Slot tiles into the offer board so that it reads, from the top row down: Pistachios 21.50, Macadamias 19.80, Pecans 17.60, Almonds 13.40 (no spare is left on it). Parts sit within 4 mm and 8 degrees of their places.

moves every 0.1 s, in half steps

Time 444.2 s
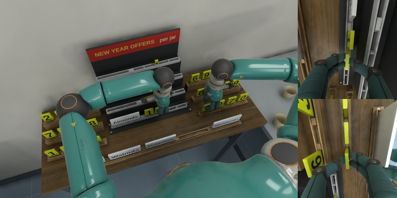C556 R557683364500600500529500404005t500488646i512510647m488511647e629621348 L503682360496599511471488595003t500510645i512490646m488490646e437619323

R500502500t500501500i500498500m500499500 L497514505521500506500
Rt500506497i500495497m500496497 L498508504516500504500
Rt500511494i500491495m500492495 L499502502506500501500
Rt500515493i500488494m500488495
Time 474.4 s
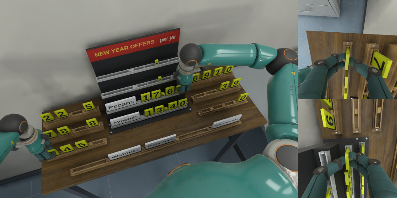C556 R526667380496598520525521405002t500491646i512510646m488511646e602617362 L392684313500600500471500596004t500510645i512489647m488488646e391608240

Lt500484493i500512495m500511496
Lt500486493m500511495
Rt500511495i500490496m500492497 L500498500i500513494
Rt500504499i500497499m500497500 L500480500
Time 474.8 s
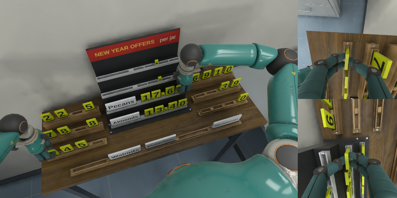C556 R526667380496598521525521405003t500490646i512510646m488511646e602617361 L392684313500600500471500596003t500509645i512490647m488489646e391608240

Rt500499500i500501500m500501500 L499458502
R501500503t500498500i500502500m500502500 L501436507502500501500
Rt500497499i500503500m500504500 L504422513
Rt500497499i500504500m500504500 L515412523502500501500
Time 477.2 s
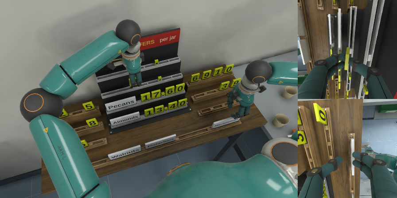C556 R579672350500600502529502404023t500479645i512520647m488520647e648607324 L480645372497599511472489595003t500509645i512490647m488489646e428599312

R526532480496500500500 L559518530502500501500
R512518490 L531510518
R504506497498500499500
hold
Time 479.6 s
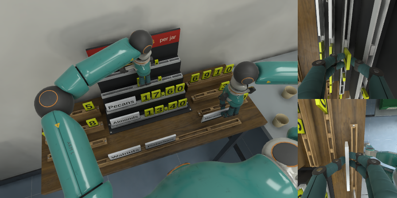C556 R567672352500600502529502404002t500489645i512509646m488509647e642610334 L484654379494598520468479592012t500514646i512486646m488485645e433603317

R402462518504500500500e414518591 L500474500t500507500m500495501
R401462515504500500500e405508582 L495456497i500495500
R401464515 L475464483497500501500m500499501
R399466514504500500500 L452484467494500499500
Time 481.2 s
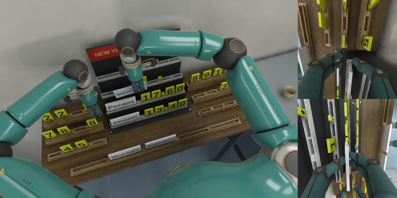C556 R478644365502599511529510405002t500489645i512509646m488509647e553601356 L436666349499600502471497596023t500521646i512480646m488480647e399609285

R414494519504500500500 L448542469494502499500
R434502516 L461532476496500500500
R466504510 L480518486
R491502504
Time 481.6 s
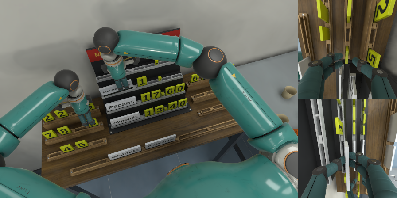C556 R466644367502599513529512405002t500489645i512509646m488509647e538601348 L429672344500600500471500596023t500521646i512480646m488480647e395611278

R501500503 L500500500
R502500501502500501500
hold
hold
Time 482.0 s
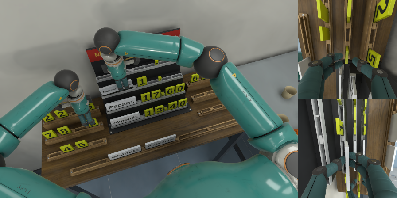C556 R467645368502599514529513405002t500489645i512509646m488509647e538601348 L429672344499600500471500596023t500521646i512480646m488480647e395611278

R495506515496498504500 L502516501t500495500i500503500m500504500
R489514526492496507500 L504532500501502498500i500504500m500505500
R492518521 L503534499t500495500i500504500m500505500
R495514509 L500526500t500495500i500504500m500505500e501504503
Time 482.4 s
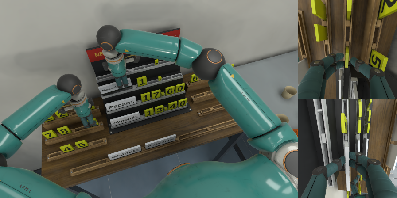C556 R465647371498599510530510405002t500489645i512509646m488509647e537603349 L429678344500600500472500596014t500515646i512484646m488485647e395613278

R498514504 L500516500t500495500i500504500m500505500e503496504
R499516502499500502500 L500508500t500495500i500504500m500505500e501500503
R500516500500500504500 Lt500495500i500504500m500505500
R502516501501500507500 Lt500499500i500504500m500501500
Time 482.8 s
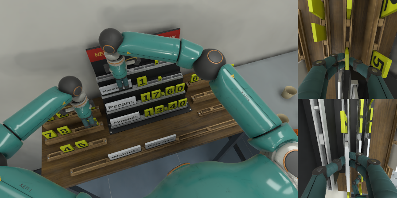C556 R465650372496599510530511405002t500489645i512509646m488509647e538605350 L430679344500600500472500596005t500511646i512487647m488489647e395613279

R501518503509500509500 Lt500497499i500501500m500503499
R497518505516500513500 Lt500491496i500505498m500507497
R496512503513498509500 Lt500486493i500509496m500511495
Lt500485492i500511495m500512494
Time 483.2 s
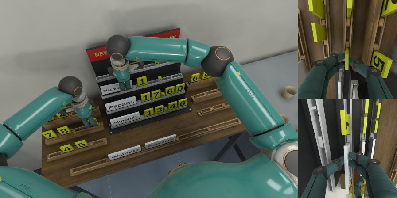C556 R466652373490598519529521407002t500489645i512509646m488508647e544606353 L430679344500600500472500596003t500509645i512488646m488490647e395613279

Lt500485493m500513495
hold
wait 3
L497500501
hold
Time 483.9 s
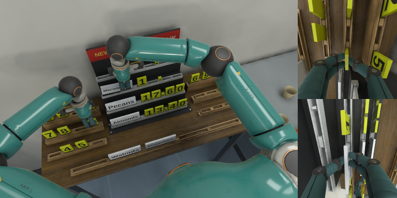C556 R466652373490598519529521407002t500489645i512509646m488508647e545606354 L429679344500600500472500596003t500509645i512489646m488490647e395613279

hold
hold
R496496494498500499500
R498484490497500496500
R499478488496502494500
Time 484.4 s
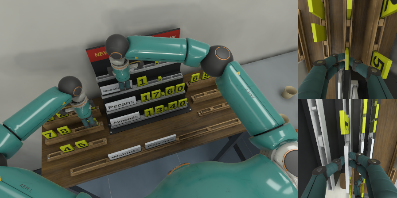C556 R466651372491598517529519406002t500489645i512509646m488509647e544605353 L429679344500600500472500596003t500509645i512489646m488490647e395613278

R501476485496502491500
R502476483496502491500
R501478485497502492500
R502482487497502492500
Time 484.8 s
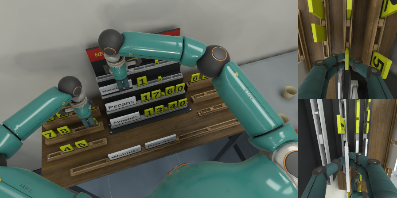C556 R466646369497599514529514405002t500489645i512509646m488509647e540602350 L429679344500600500472500596003t500509645i512489646m488490647e395613278

R501488489497500492500
R501494494
R499498497
hold
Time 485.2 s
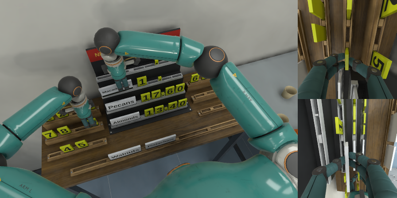C556 R466644367501599513529512405002t500489645i512509646m488509647e538601348 L429679344500600500472500596003t500509645i512489646m488490647e395613278

hold
R495508515
R492516529
R492518525
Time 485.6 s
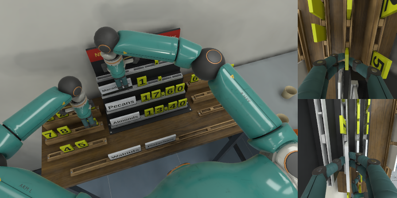C556 R465647371501599513529512405002t500489645i512509646m488509647e536602348 L429679344500600500472500596003t500509645i512489646m488490647e395613278

R495516513
R498516504
R500516500
R500516500500500504500
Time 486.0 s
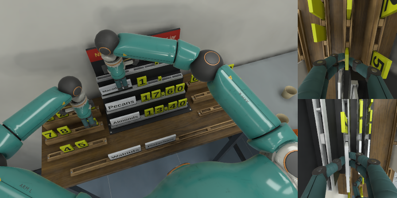C556 R465650372501599513529512405002t500489645i512509646m488509647e536604348 L429679344500600500472500596003t500509645i512489646m488490647e395613278

R502516501501500507500
R504516504506500510500
R504514506512500511500
R502510505510500507500
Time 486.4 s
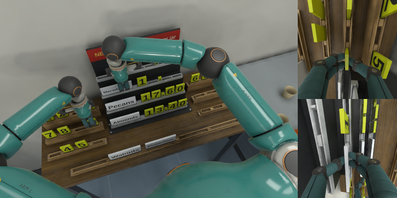C556 R465653373494598519528520406002t500489645i512509646m488509647e541605352 L429679344500600500472500596003t500509645i512489646m488490647e395613278

hold
hold
Rt500511495i500493497m500490496 L499480502
Rt500504499i500497499m500497499 L500464500
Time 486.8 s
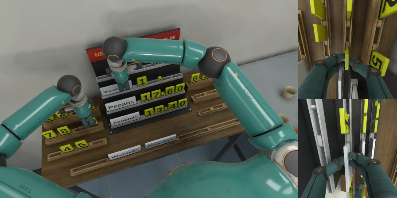C556 R465653373493598519528520406003t500489645i512509646m488509647e542605352 L429677344500600500472500596003t500509645i512489646m488490647e395613278

Rt500499500i500501500m500501500 L500470500
R500502500t500498500i500502500m500502500 L503488499
Rt500497499i500504500m500504500 L514484498
R500496500t500497499i500505500m500504500 L530472499
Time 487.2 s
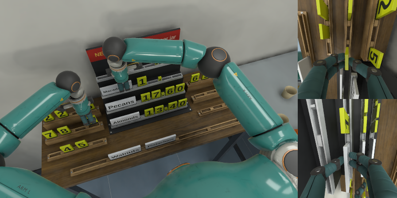C556 R465653373494598519528520406009t500485645i512512646m488512647e542606352 L431672344500600500472500596003t500509645i512489646m488490647e395611278

R500474500t500492500i500508501m500510500 L544464502502500501500
R504454500t500494500i500507500m500508499 L553464506
R533458497498500499500i500505500 L555468510502500501500
R565474495t500499500m500502500 L555470515502500501500
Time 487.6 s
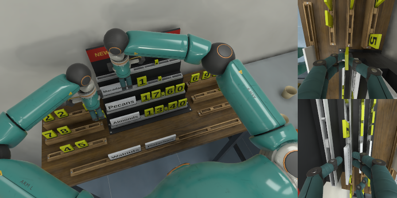C556 R470645372494598519528520406023t500479645i512519646m488520646e545602352 L442665346500600502472498596003t500509645i512489646m488490647e398609284

R587490497496500498500 L556470517502500501500
R599502499495500497500 L556472517e529480539
R604510499494500499500 L556474517502500501500
R603512500494500499500 L556474517
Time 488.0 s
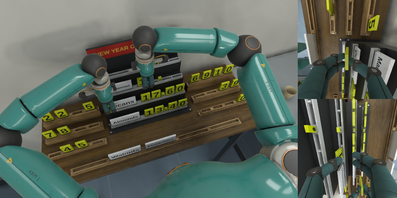C556 R491646372494598516528517406024t500479645i512520646m488520647e565602359 L455659350499600503472497596003t500509645i512489646m488490647e404605292

R603516500495500497500 L557474520502500501500
R602518502495500497500 L556476522
R602520502495500497500 L556478522503500499500
R602520502495500497500 L556478522504500500500
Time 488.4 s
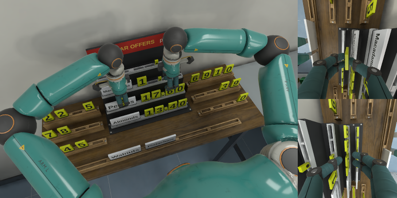C556 R514650372495599513529514405024t500479645i512520646m488520647e587604361 L467653354499600505472495596003t500509645i512489646m488490647e412603301

R599522503495500497500 L556478522
R599522503495500497500 L555480523502500501500
R599524503495500497500e592504473 L554482525502500501500
R600524506495500497500 L556480526
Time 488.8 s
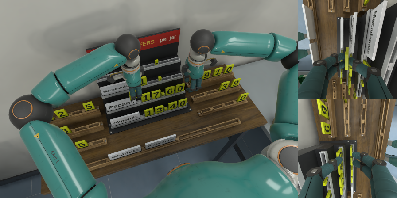C556 R536655373497599510529510405024t500479645i512520646m488520647e608607357 L479649360498600506472493596003t500509645i512489646m488490647e422600309

R600524506494500499500 L556482526503500499500t500486494m500513494
R601528504 L558484527504500500500
R600528506496500498500 L557484529
R598526505495500497500 L554486530502500501500
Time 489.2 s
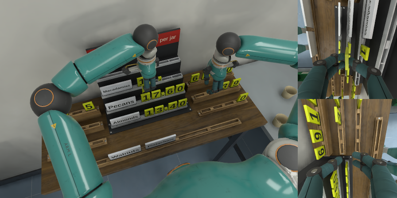C556 R558661374498600507529507405024t500479645i512520646m488520647e627609348 L492645366498600508472492596003t500509646i512489646m488490647e433598315

R597528504495500497500 L554490531502500501500
R596530506496500498500 L555492532
R599530508496502498500 L554494534504500502500
R597532507494502499500 L553496538
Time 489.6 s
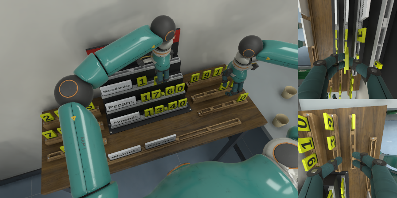C556 R579667375499600503528504404024t500479645i512520646m488520647e641609334 L503644373496599509472490595003t500509646i512489646m488490647e447597321

R597534507 L549504540503500499500
R592534508496500498500 L544510542503500499500
R576532509496500498500 L529514539504500500500
R558528509 L516516530
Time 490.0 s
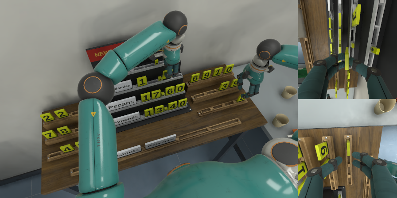C556 R598675377500600500528500404024t500479645i512520646m488520647e648607324 L512646382496599511472488595003t500509646i512489646m488490647e460599324

R531518505 L504512518
R509506500 L501506507
hold
hold
hold
